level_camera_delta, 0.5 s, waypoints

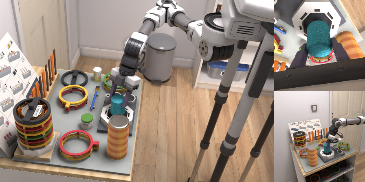R -4 872 971, -21 93 -29, 81 0 -59, 55. Base. Camera 1005, 5 64 76, 100 -8 0

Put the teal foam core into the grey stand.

R499512500500500500494 B500500500
